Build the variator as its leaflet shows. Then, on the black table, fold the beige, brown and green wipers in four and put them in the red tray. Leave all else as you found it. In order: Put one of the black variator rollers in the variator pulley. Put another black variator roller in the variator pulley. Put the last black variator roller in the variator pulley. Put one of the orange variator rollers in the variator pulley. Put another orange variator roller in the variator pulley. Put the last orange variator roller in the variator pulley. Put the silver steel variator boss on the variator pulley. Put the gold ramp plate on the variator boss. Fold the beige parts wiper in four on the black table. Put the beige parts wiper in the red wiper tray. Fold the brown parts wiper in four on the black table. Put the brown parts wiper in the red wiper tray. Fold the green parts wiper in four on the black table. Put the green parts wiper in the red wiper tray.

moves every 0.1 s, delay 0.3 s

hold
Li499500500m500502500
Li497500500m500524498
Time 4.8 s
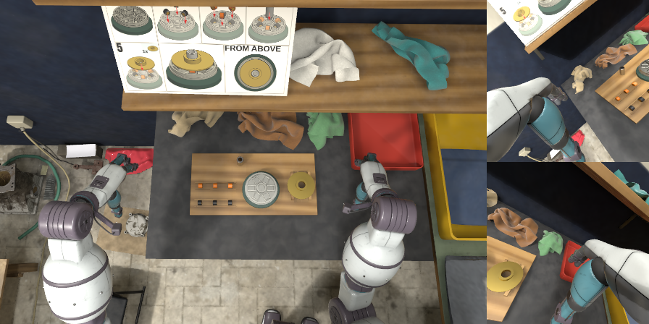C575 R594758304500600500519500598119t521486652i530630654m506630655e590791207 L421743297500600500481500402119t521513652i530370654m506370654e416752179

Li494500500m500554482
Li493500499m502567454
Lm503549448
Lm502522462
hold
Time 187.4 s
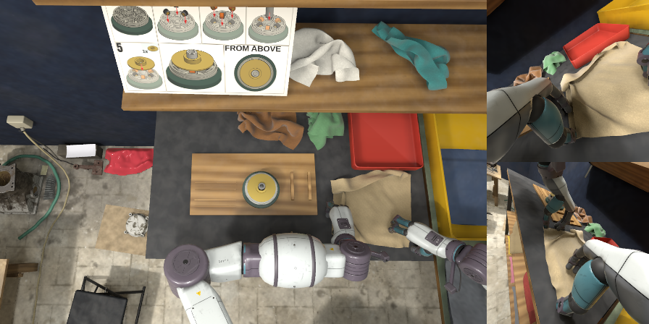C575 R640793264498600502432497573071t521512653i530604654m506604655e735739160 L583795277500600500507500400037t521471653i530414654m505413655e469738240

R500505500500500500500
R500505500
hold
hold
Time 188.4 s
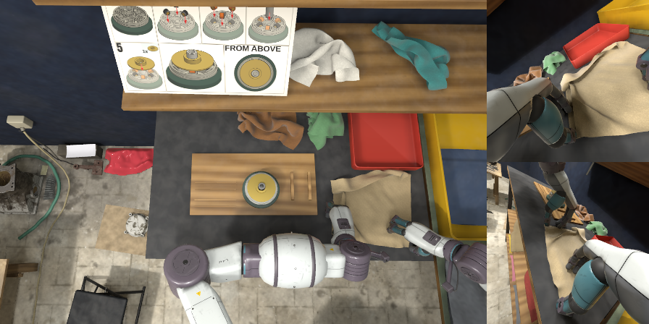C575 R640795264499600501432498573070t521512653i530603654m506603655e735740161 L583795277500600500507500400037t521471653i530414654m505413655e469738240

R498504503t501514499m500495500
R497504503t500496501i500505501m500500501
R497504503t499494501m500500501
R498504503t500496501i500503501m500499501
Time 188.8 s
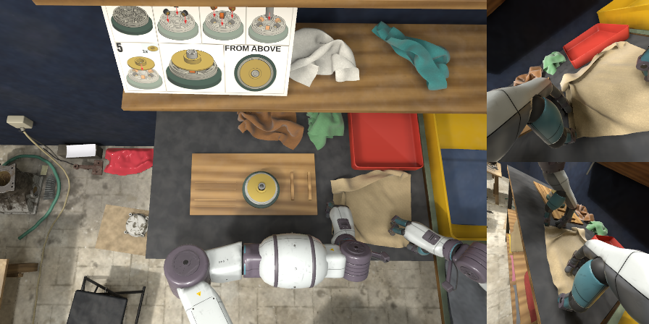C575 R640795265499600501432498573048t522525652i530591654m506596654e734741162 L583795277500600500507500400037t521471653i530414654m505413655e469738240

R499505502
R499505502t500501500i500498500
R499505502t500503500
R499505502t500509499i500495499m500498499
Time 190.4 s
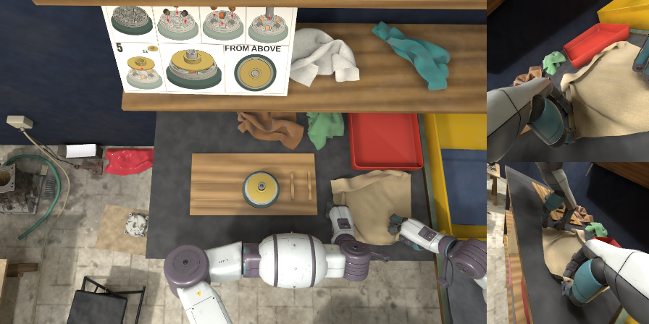C575 R637796268498600503432497573012t523546650i530575653m506581653e733742164 L583795277500600500507500400038t521471653i530414654m505413655e469738240

R499503501
Rt499494502i500502501
hold
Rt499490502i500504500m500502500
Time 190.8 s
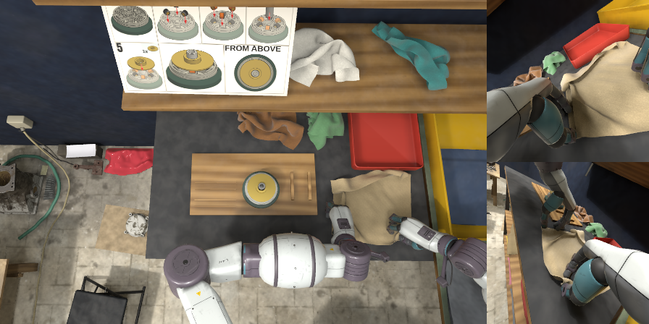C575 R636795268498600502432497573015t522543651i530578654m506580654e732742165 L583795277500600500507500400037t521471653i530414654m505413655e469738240

Rt499489502
Rt499487502
Rt499487502
Rt499494502i500498501m500498501
Rt500498501i500499500m500499500
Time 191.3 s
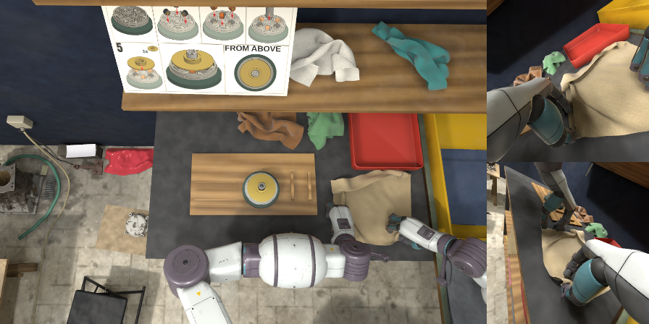C575 R636795269498600502432497573020t522541652i530581654m506581654e732742165 L583795277500600500507500400037t521471653i530414654m505413655e469738240

R501504500t500504499i500496499m500498499
Rt501512497i500491497m500495498
R500504501t501517495i500489497m500494498
R499503502
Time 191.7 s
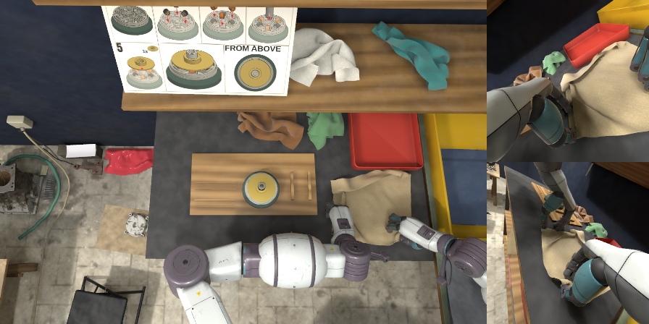C575 R636795269498600502432497573020t522540652i530581655m506581654e732742165 L583795277500600500507500400037t521471653i530414654m505413655e469738240

R498502502t501509497m500497499
R499501501t501506499i500496499m500497500
R499501501i500495499
Rt501507498m500498500
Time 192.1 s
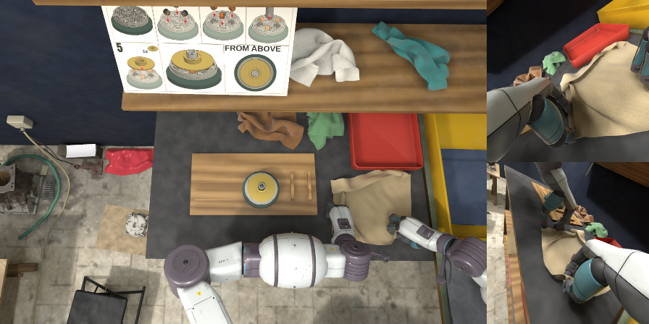C575 R636796269498600502432497573000t523552649i530572652m506575652e732743166 L583795277500600500507500400038t521471653i530414654m505413655e469738240

R499501502t501508497i499493498m500497499
Rt501509497
R499502502
Ri500492498
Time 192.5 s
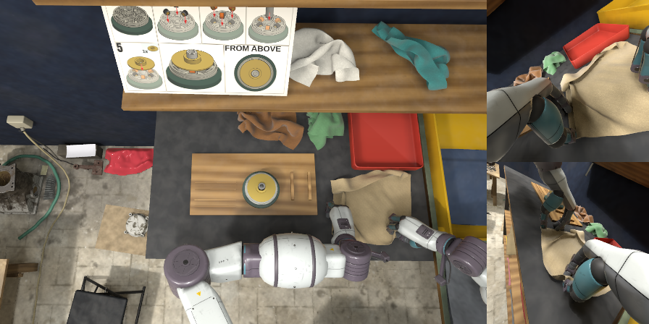C575 R635796269498600502432497573000t523553649i530571652m506572652e732743166 L583795277500600500507500400038t521471653i530414654m505413655e469738240

R499502501t501509497m500499500
R499502501
Rt501510496m500498500
Rt501511496i500492497
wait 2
R500501500
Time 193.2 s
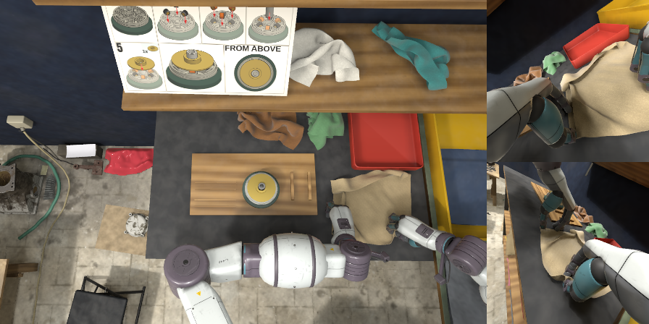C575 R635796270498600502432497573000t522552650i530571653m506569652e731743167 L583795277500600500507500400038t521471653i530414654m505413655e469738240

R501500500
R503498500
R505496501m500499500
R507495501i499491497
R507495500
R508495500t501511496
R508495500m500499500
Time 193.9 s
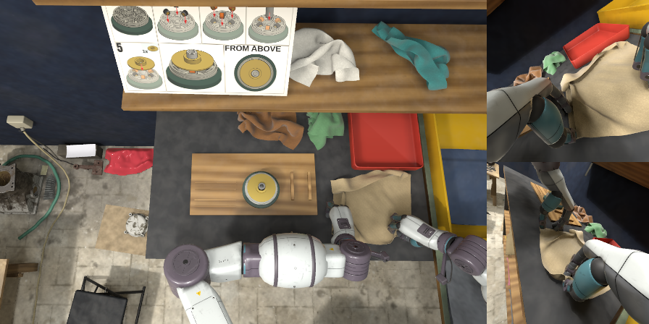C575 R636795270498600502432497573000t522553650i530571653m506569652e732742166 L583795277500600500507500400038t521471653i530414654m505413655e469738240

R509496500i500490497
R510497500
R511497500
R512497500t502512496m500498500
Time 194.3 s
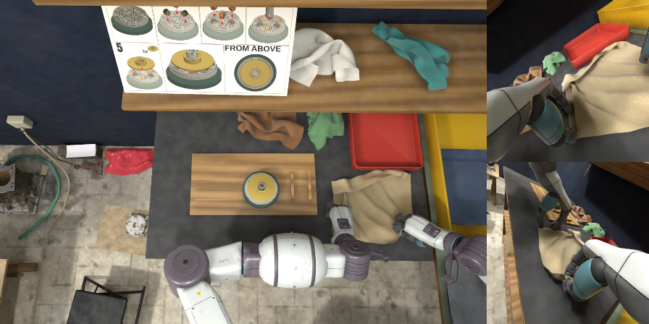C575 R640793270498600502432497573000t522553650i529571653m506569652e733740165 L583795277500600500507500400038t521471653i530414654m505413655e469738240

R510498500
R507499500i500490496m500498499
R504499500t502512495i500489496m500498499
hold
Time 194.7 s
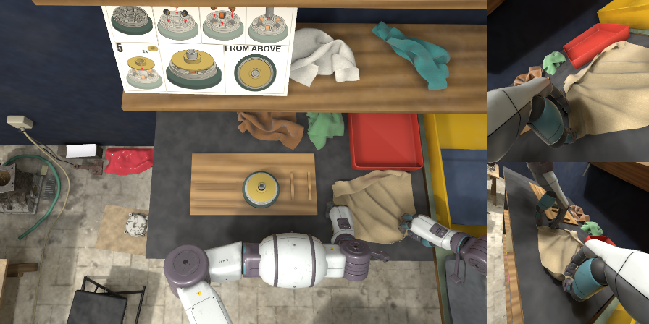C575 R644791270498600502432497573000t522553650i530571653m506568653e735738163 L583795277500600500507500400038t521471653i530414654m505413655e469738240

R501500500
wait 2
L500497500t500503500i500496500m500496500
L500494500t500507500i500492500m500493500
L500492500500502500500t500510500i500489500m500490500
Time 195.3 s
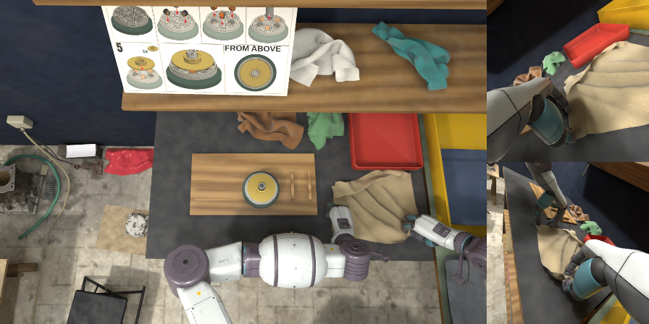C575 R646791270498600502432497573000t522554650i531571654m506568652e736737162 L583795277500600500507500400038t521471653i530414654m505413655e469738240

L500493500500504500500
L500495499500510500500
L501497499500515500500
L502498498501518500500
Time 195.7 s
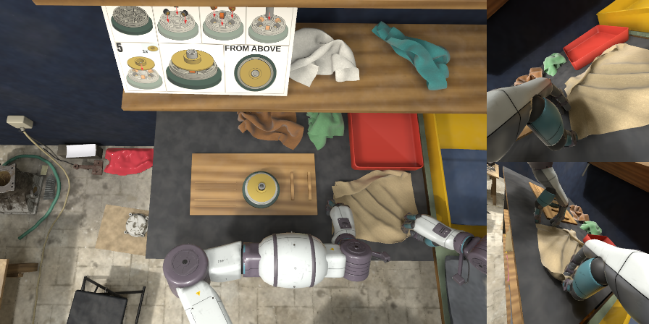C575 R646791270498600502432497573000t522554650i531571654m506568652e736737162 L583793277500600500506500400054t521479653i530405655m505405655e469737240

L503498498501519499500e484487495
L503499497501519499500
L503499497500519499500
L504500495500519499500
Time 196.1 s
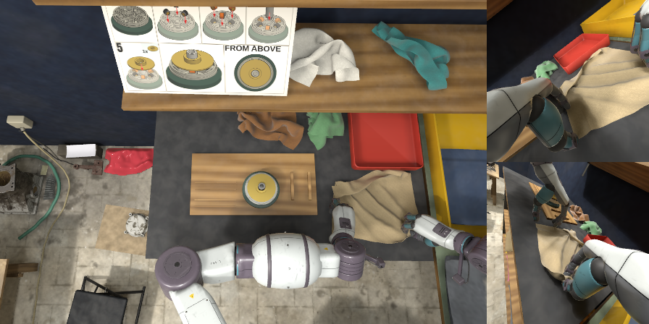C575 R646791270498600502432497573000t522554650i531571654m506568652e736737162 L584792276500600501485501401059t521481653i530402654m505402655e464734239

L504498497500519499500
L504499496500518499500e489488497
L504499497500518499500e490487498
L503500497500519499500e489488497
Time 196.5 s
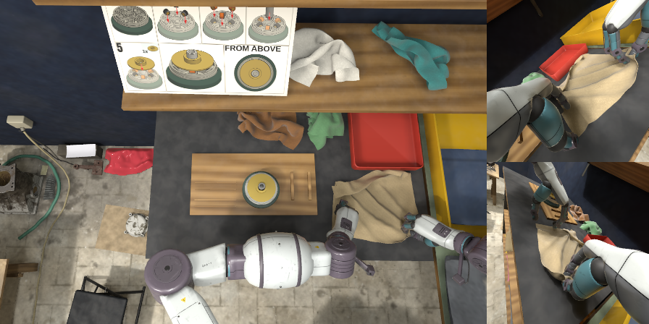C575 R646791270498600502432497573000t522554650i531571654m506568652e736737162 L585792275501600502460502408059t521481653i530402654m505402655e459730237

L503499498500519499500
L502499498500519499500
L501500499500518499500
L501501500500513499500
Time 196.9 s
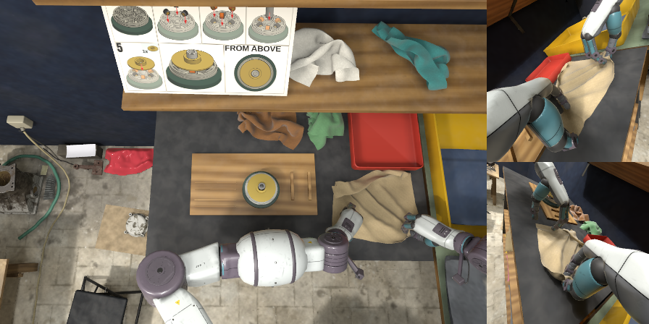C575 R646791270498600502432497573000t522554650i531571654m506568652e736737162 L587791274501600502438502422059t521481653i530402654m505402655e456725236

L500503500500507500500
L500507500500503500500
L500510500
L500510499e501501500
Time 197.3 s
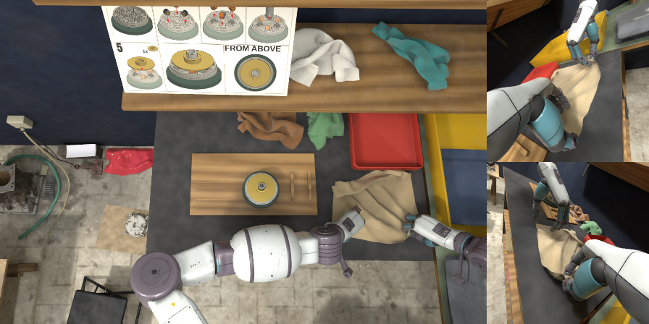C575 R646791270498600502432497573000t522554650i531571654m506568652e736737162 L587791273502600502422503437059t521481653i530402654m505402655e453721236

L500507499
L500504500
L500503500
hold
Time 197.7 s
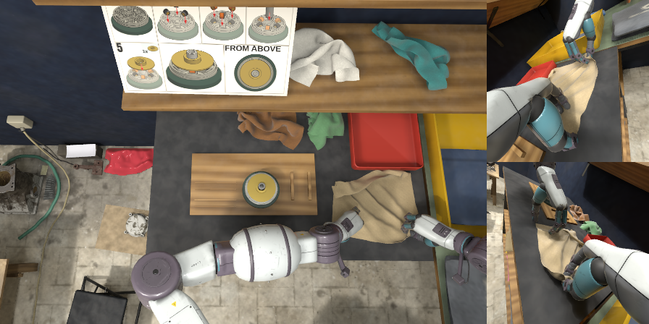C575 R646791270498600502432497573000t522554650i531571654m506568652e736737162 L587795273502600502421503438059t521481653i530402654m505402655e453722236

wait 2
Lt500498500m500501500
L501501501t500497500i500502500m500502500
L502501502t500498500i500501500m500501500
Lt500494500i500503500m500501500
L502502502t501487499i500506499m500503499
L502501502t501485498i500507499
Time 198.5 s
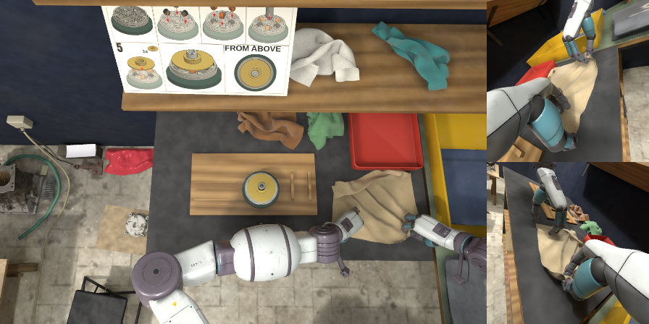C575 R646791270498600502432497573000t522554650i531571654m506568652e736737162 L587795273502600502421503438058t521482653i530402654m505403655e454722236

L503502502t501480497i500510499m500506499
L503501502t501485498i500508499m500506499
L502500502t501488498i499509499m500507499
Lt500492499i500507499m500507499
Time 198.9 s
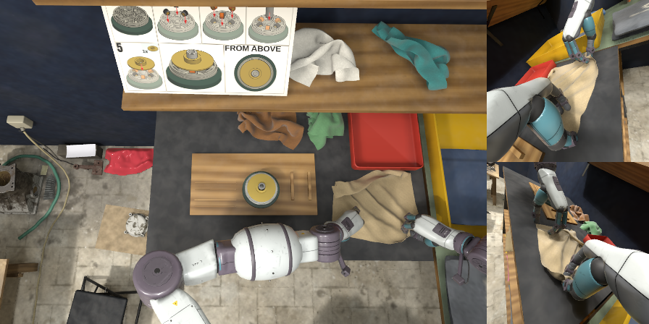C575 R646791270498600502432497573000t522554650i531571654m506568652e736737162 L588795273502600502421502438046t522474652i530408654m505406654e454722237

L501500501
L502500501t499500500i500502500m500504500
L502500502t500503501i500500501m500502501
L502500502t500504502i500499501
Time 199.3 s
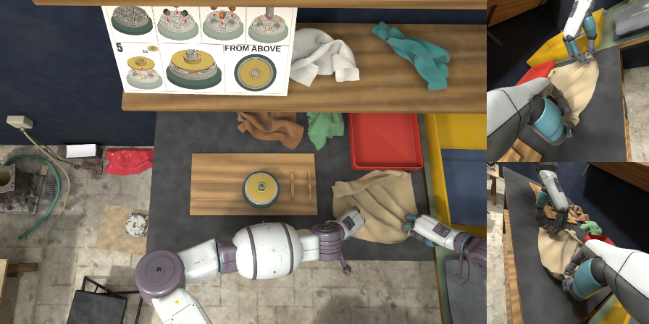C575 R646791270498600502432497573000t522554650i531571654m506568652e736737162 L589796274502600502421503438020t523457650i530419653m505413653e455722237

Lt499511503i500496502m500499502
L502500501t499508502i500497501m500499501
Lt499507502i500499501m500501501
L501501501t500503501
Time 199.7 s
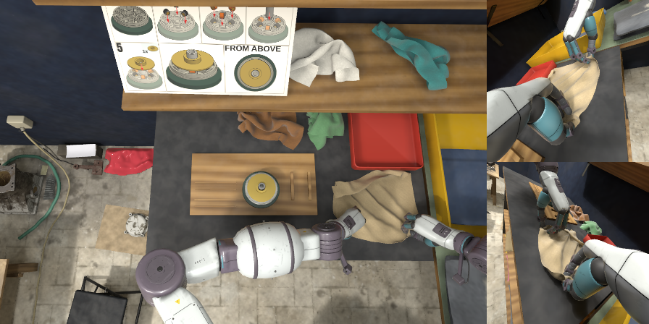C575 R646791270498600502432497573000t522554650i531571654m506568652e736737162 L590796275502600502421503438019t522458651i530420653m506417653e456723237

L501501501t500501501m500501500
L502501502t500494499i500504499m500502499
Lt501487497i500508498m500504498
Lt502480495i500512497m501506498
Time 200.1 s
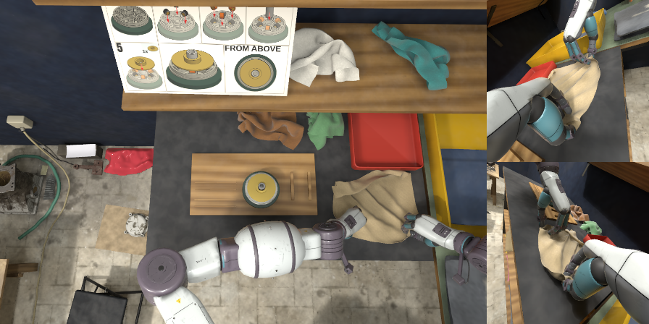C575 R646791270498600502432497573000t522554650i531571654m506568652e736737162 L590795275502600502421503438026t522464653i530418655m506417655e456723238

L501501501t502484495i500510497m501506498
L502500501t501489497i500507498m500505499
L502500501i500505498m500504499
L501500501t500494498
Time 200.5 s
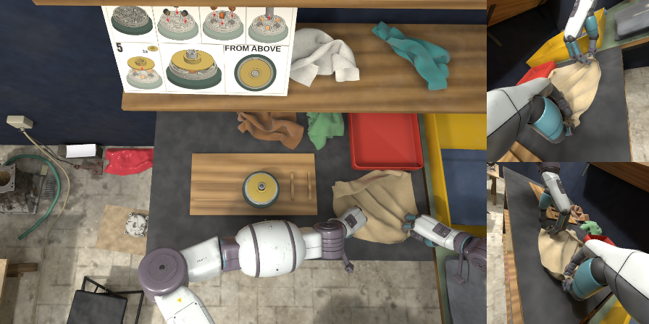C575 R646791270498600502432497573000t522554650i531571654m506568652e736737162 L591796276502600502421503438004t523450650i530427652m506422653e457723238

L501500502t500493498i499507499m500503500
Lm500503500
L501500501t500492498i500507498m500503500
L501500501t501491497i500508497m500504499
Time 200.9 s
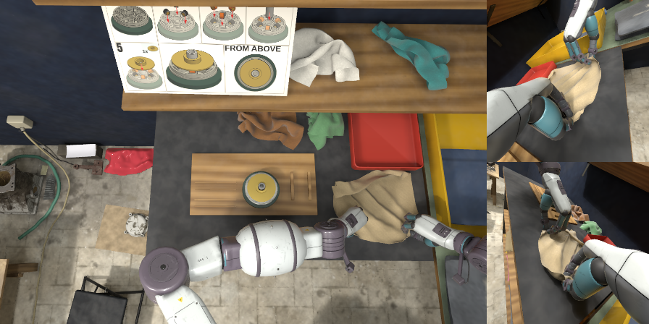C575 R646791270498600502432497573000t522554650i531571654m506568652e736737162 L591796276502600502421503438000t523447649i530429652m506426652e457723239

L502500501i500509497
Lt501490496m500504499
hold
Li500509497
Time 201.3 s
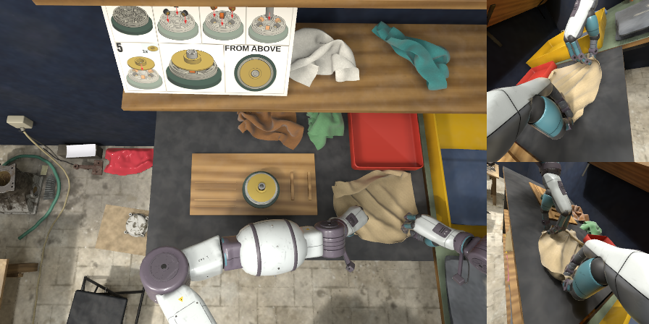C575 R646791270498600502432497573000t522554650i531571654m506568652e736737162 L592796277502600502421503438000t523447650i530429653m506428652e458723239

Lm500503499
Lt501489496
Li499509497
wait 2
Lm500503499
Lt501489496i500510496
L500499501
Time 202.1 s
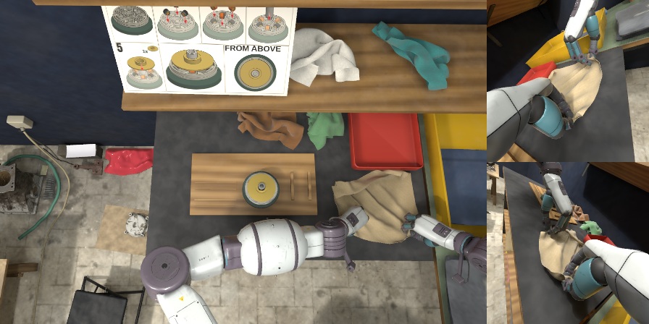C575 R646791270498600502432497573000t522554650i531571654m506568652e736737162 L592796277502600502421503438000t522446650i529431653m506430652e458723239

L500497501
R500498500 L500494500m501503499
R500497500 L500491500m501503499
R500495500 L500489500
R500495500 L500488500
R500493500499500499500 L500488498499498500500
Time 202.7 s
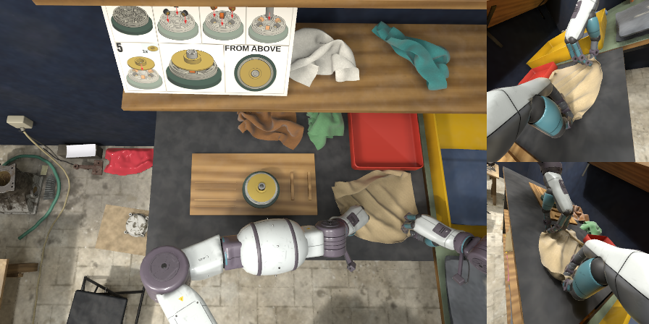C575 R646791270498600502432497573000t522554650i531571654m506568652e736737162 L592794277502600502421503438000t522444650i530433652m506431652e458723239

R500492499498500499500 L499486497498496501500t502490496
R499489498497500499500 L499485495497495501500e500491504
R498487497497500499500 L498483493497496501500
R497484496497500500500 L497482489497496501500
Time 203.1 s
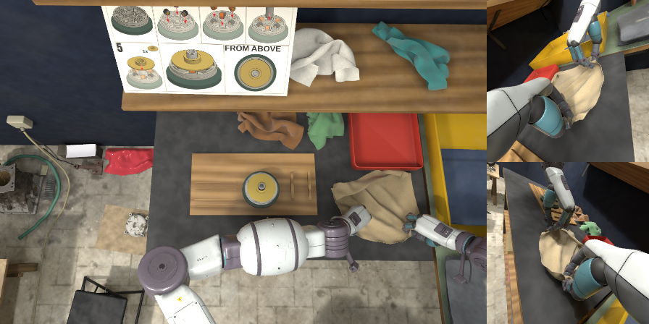C575 R646788270499600501432498573000t522554650i531571654m506568652e736737162 L592789276502600501423503437000t522444650i530432653m506432652e457721239

R496482495497500500500 L497481487497496501500
R496483494497500499500 L497483488497496501500
R497487495 L498487491498497501500
R499491497 L498491494499498501500
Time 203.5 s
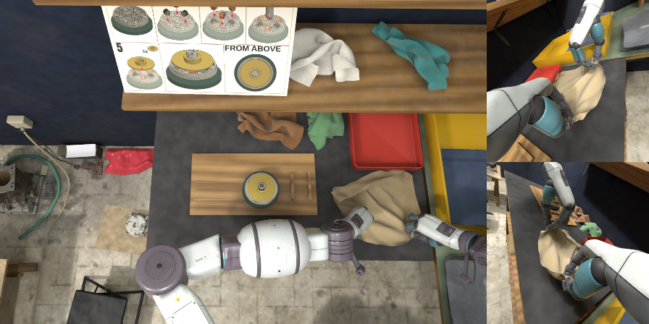C575 R645783268499600498432501573000t522554650i531571654m506568652e736735164 L591782273501600498427499432000t522444650i530432653m506432652e457718240

R499495499499500500500 L499495496
L500497498
hold
R500500500
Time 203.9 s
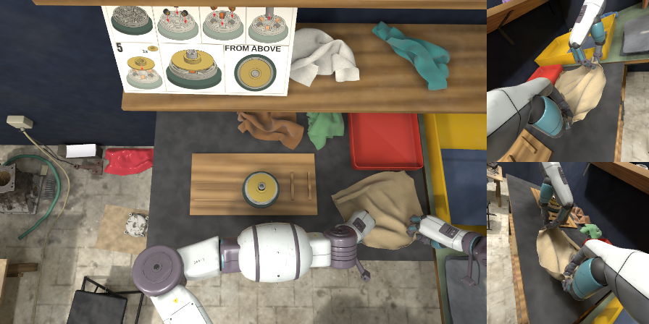C575 R644778267500600496432503573000t522554650i531571654m506568652e736733166 L590777269500600495429497429000t522444650i530432653m506431652e456716240

hold
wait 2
R500492500e502493502 L499492500499499500500
R500483499499500500500 L499483499498499500500
R501470499498500500500 L500471498498500500500
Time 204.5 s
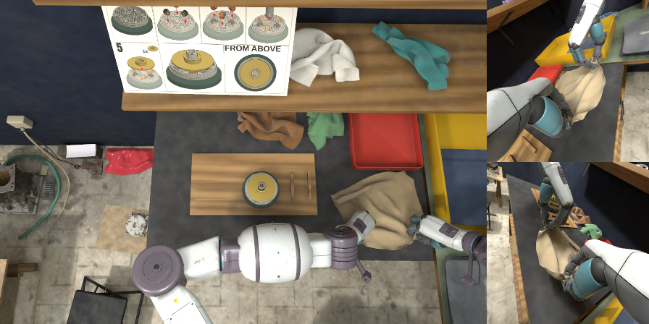C575 R644778266500600495432504573000t522554650i531571654m506568652e736733166 L590777269500600495429497429000t522444650i530432653m506431652e456716240

R500465497497500500500 L500465495497501500500e499481504
R501461496497500500500 L500461493497500500500e500478505
R500463494496500500500 L500461491497500500500e499479504
R501464493496500500500 L500464489497500500500e500483503
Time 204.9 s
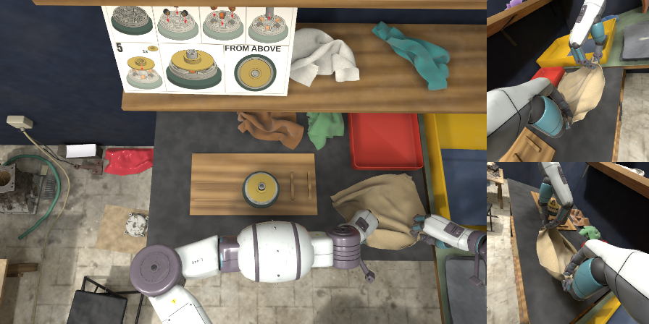C575 R644768266500600493432505573000t522554650i531571654m506568652e737729168 L590767268500600492429495429000t522444650i530432653m506431652e456711241

R500464493496500500500 L500465489496500500500e500483503
R500467491496500500500 L500467487496500500500e500484503
R500468490496500500500 L500468486496500500500e501484503
R501469487496500500500 L500469484496500500500
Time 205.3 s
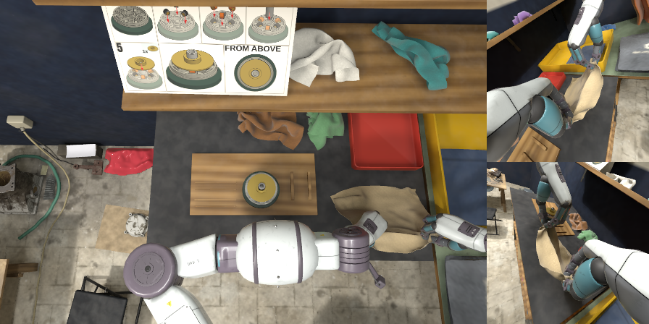C575 R644755263500599489432508573000t522554650i531571654m506568652e738724171 L590754264501599489430493429000t522444650i530432653m506431652e455705242

R501470483496500500500 L500470481495500501500
R500472478495500500500 L500472477495500501500
R500472474495500500500 L500471475495500500500
R500474471495500500500 L500474471495500500500
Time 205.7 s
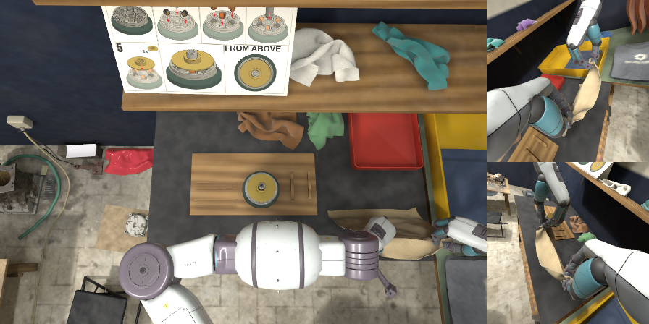C575 R644742258500599484432512572000t522554650i531571654m506568652e739719172 L590741258501599484430489430000t522444650i530432653m506431652e455698243

R500476469495500500500 L500475471496500500500e503485503
R500480473496500500500 L500480474496501500500e503485502
R500486479497500500500 L500485480
R500491487498500500500 L500491487498500500500
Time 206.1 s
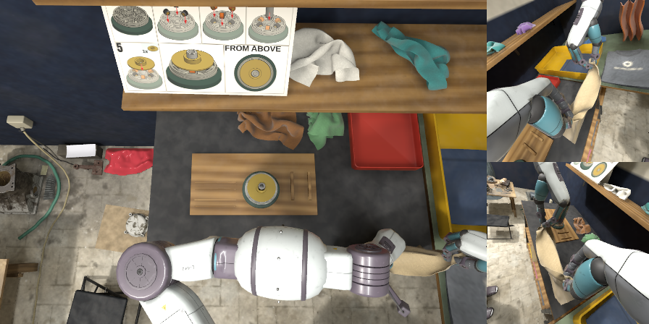C575 R644731247500598478432516571000t522554650i531571654m506568652e741714170 L589730247501598478430485430000t522444650i530432653m506431652e456694244

R500496493 L500496493
R500498498
R500499500499500500500
L500500500499500500500
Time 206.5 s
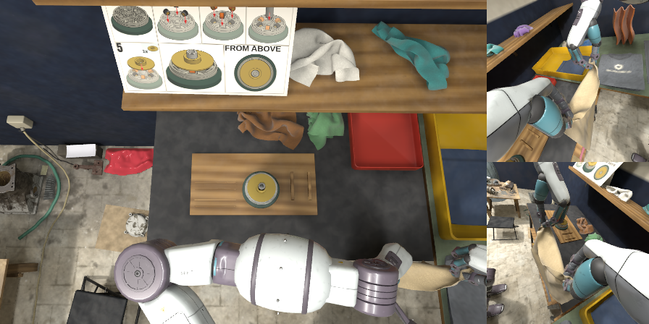C575 R644726239500597475432518571000t522554650i531571654m506568652e743710167 L589725239501597475430483431000t522444650i530432653m506431652e456689245

R500500500
hold
hold
hold
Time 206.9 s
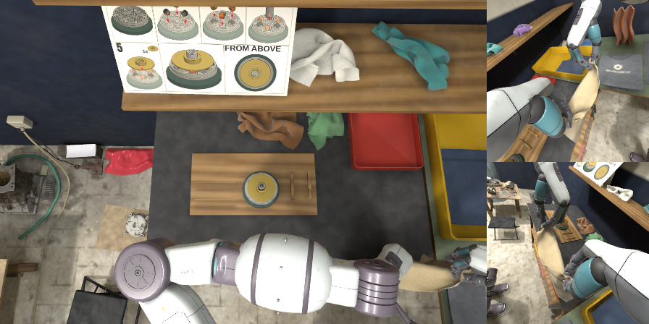C575 R644725239500597474432519571000t522554650i531571654m506568652e743710167 L589725239501597474430482431000t522444650i530432653m506431652e457689245

hold
hold
hold
hold
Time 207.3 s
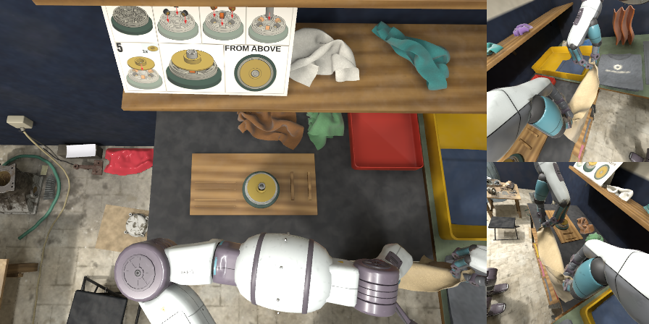C575 R644725239500597474432519571000t522554650i531571654m506568652e743710167 L589725239501597474430482431000t522444650i530432653m506431652e457689245

hold
hold
hold
hold
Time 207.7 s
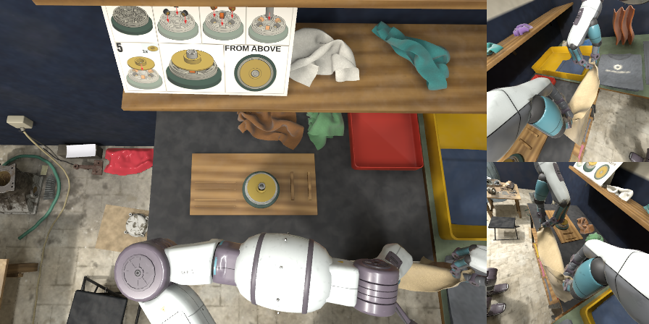C575 R644725239500597474432519571000t522554650i531571654m506568652e743710167 L589725239501597474430482431000t522444650i530432653m506431652e457689245

hold
hold
hold
hold
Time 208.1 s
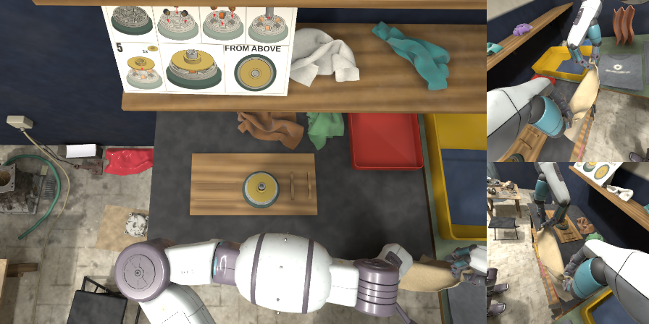C575 R644725239500597474432519571000t522554650i531571654m506568652e743710167 L589725239501597474430482431000t522444650i530432653m506431652e457689245

hold
hold
hold
hold
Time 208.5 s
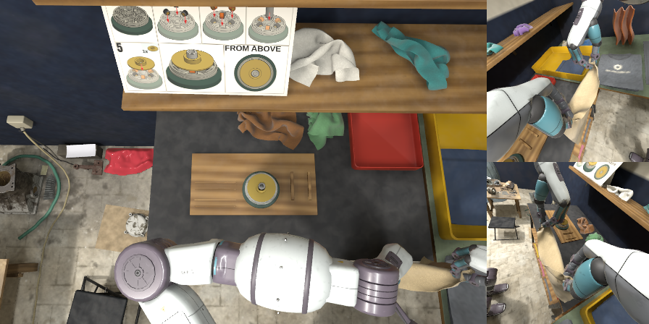C575 R644725239500597474432519571000t522554650i531571654m506568652e743710167 L589725239501597474430482431000t522444650i530432653m506431652e457689245

hold
hold
hold
R499500492498500500500 L500500492498500500500
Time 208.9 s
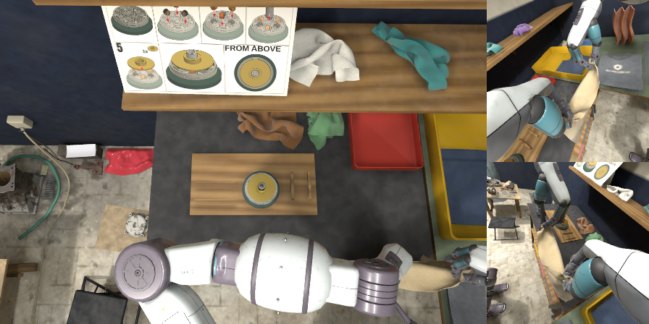C575 R644725239500597474432519571000t522554650i531571654m506568652e743710167 L589725239501597474430482431000t522444650i530432653m506431652e457689245

R498501484495500500500 L499501484495500500500
R497502475492500500500 L497502476492500500500
R497504473490500500500e503496494 L497504473490500500500
R498506480491500500500 L498506480491500500500
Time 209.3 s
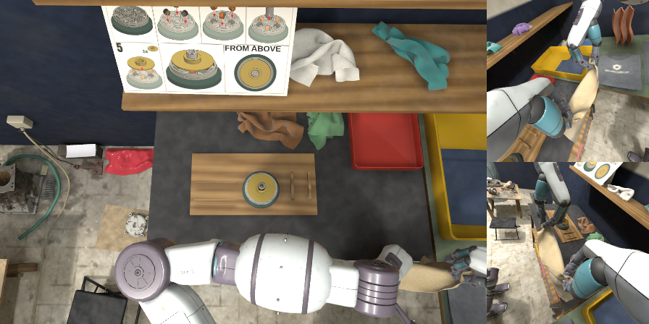C575 R644725237500596473432520570000t522554650i531571654m506568652e743710167 L589725237501596473430481432000t522444650i530432653m506431652e457689245

R499509490493500500500 L499510490493500500500
R500518498 L500517498
R500526500 L500526500
R500533500 L500533500e497515496
